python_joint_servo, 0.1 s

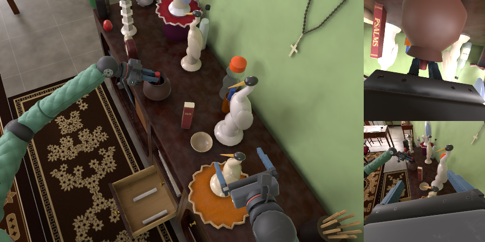R joints 99 93 -49 128 -73 62 1, 524 -436 1233, 81 45 -37, 55 -80 24, 110. L joints 64 25 -46 92 82 -54 -17, 924 -45 927, 37 -85 -38, 91 41 -1, 21. Torso joints 413. Camera 201 -327 1937, 48 9 -87, 31 -95 7
right.servo_j([1.722, 1.629, -0.847, 2.229, -1.276, 1.074, 0.012])
right.gripper.move(0.110)
left.servo_j([1.123, 0.442, -0.803, 1.602, 1.438, -0.947, -0.295])
left.gripper.move(0.021)
torso.move(0.413)

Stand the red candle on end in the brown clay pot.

left.servo_j([1.117, 0.442, -0.804, 1.602, 1.437, -0.943, -0.299])
left.gripper.move(0.000)
